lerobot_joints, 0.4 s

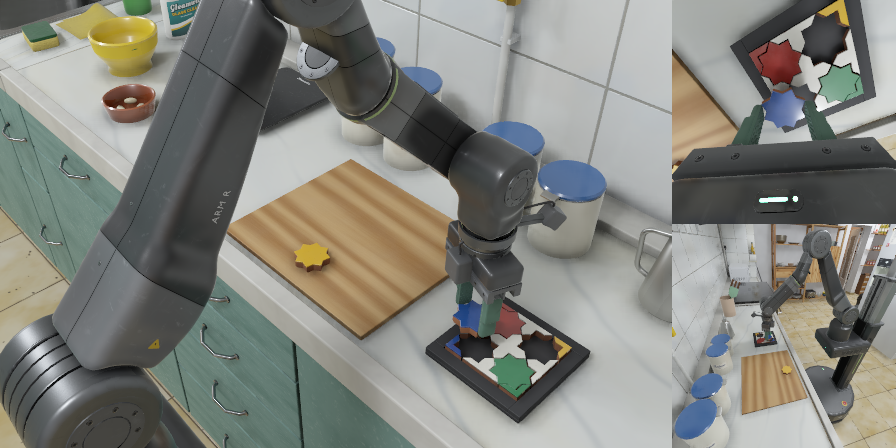R joints 1 44 90 0 46 19, 547 -76 64, 0 0 -100, -35 -94 0, 52. Torso joints 481. Base. Camera -22 -480 773, 49 60 -63, 76 -65 -2
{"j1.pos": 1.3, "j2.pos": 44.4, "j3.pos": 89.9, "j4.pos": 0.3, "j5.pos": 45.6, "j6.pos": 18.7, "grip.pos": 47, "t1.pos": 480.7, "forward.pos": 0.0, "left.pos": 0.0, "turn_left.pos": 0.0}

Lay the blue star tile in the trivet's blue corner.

{"j1.pos": 3.5, "j2.pos": 45.1, "j3.pos": 91.9, "j4.pos": -0.3, "j5.pos": 43.3, "j6.pos": 18.0, "grip.pos": 38, "t1.pos": 480.8, "forward.pos": -0.1, "left.pos": -0.1, "turn_left.pos": 0.0}
